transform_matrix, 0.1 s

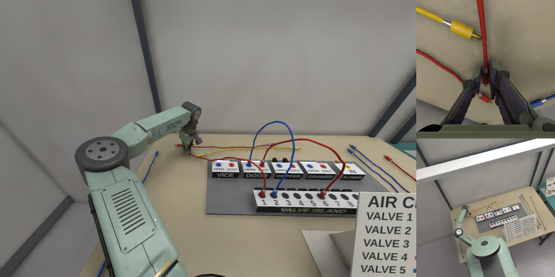R 842 130 22, 15 15 -98, -72 70 0, 14. Base. Camera 244 3 515, 82 2 -57, 3 -100 0
matrix: -0.682 -0.716 0.150 0.842 -0.700 0.699 0.150 0.130 -0.212 -0.002 -0.977 0.022; gripper: 0.014
base: 0.000 0.000 0.000

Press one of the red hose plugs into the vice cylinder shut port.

matrix: -0.676 -0.728 0.114 0.836 -0.718 0.686 0.117 0.124 -0.164 -0.003 -0.987 0.052; gripper: 0.000
